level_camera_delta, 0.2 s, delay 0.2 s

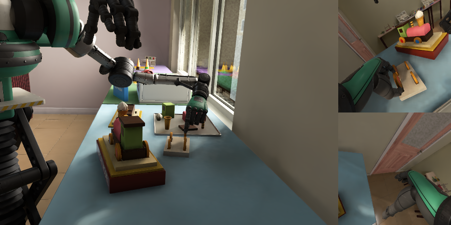R -101 5 460, 0 100 0, 78 0 -62, 96, tips 15 -12 123, 21 106 124, 4 106 125, -13 107 122, -28 104 102. L 77 316 916, -23 94 -25, 8 27 96, 30, tips 15 -16 125, 15 -77 125, 6 -44 69, -10 -40 61, -21 -39 55. Base. Camera 1198, 1 27 96, 100 -5 0

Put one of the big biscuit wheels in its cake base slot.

R500500500 L458455544504496499485t501490499i501510499m500500497r500500497l500500497 B500500500
